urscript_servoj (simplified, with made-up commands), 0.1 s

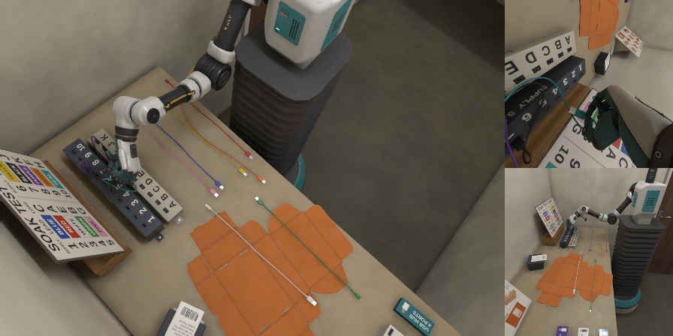R joints 30 -3 83 24 -64 -108, 664 -158 998, 80 -22 -56, 12 97 -21, 0, tips 17 38 107, 20 52 109, 7 45 63, -10 43 56, -22 42 51. Torso joints 458. Base. Camera 784 334 2041, -37 -17 -91, -62 78 11
servoj([0.5240, -0.0547, 1.4426, 0.4131, -1.1173, -1.8923])
rq_move(255)
set_thumb([0.017, 0.038, 0.107])
set_index([0.020, 0.052, 0.109])
set_middle([0.007, 0.045, 0.063])
set_ring([-0.010, 0.043, 0.056])
set_little([-0.022, 0.042, 0.051])
set_torso([0.458])
set_base([0.000, 0.000, 0.0000])

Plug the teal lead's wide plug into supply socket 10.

servoj([0.5263, 0.1050, 1.4429, 0.6089, -1.1006, -1.9287])
set_thumb([0.018, 0.047, 0.102])
set_index([0.021, 0.042, 0.103])
set_middle([0.007, 0.044, 0.063])
